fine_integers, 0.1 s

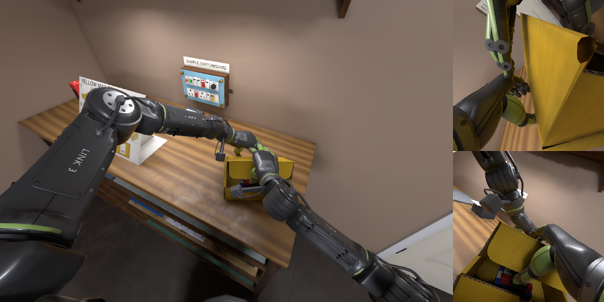R 526 13 125, 54 26 -80, 81 11 58, 96, tips 15 -9 123, 21 104 125, 4 104 125, -12 104 122, -28 103 103. L 628 33 72, 31 -11 -94, -20 96 -17, 53, tips 15 -12 125, 20 -81 126, 4 -80 125, -12 -81 121, -27 -83 109. Base. Head 12 43. Camera 105 17 585, 71 15 -69, 20 -98 0
52597,1257,12463,17480,21217,8274,9600,1501,-893,12348,2088,10374,12478,424,10407,12528,-1219,10413,12158,-2781,10295,10299,62775,3315,7175,-3285,28119,-2057,5308,1528,-1242,12503,2049,-8053,12576,443,-8047,12483,-1213,-8079,12134,-2718,-8292,10930,0,0,0,2016,7578

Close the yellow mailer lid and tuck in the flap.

52978,1137,11868,17924,22219,7446,7913,1521,-422,12441,2089,8890,12545,425,9157,12530,-1220,9170,12157,-2788,9563,10684,62680,3252,7053,-3328,28129,-2072,5160,1748,-1362,12486,2053,-8046,12578,446,-8058,12487,-1211,-8090,12136,-2719,-8293,10928,11,-18,2,2030,7577
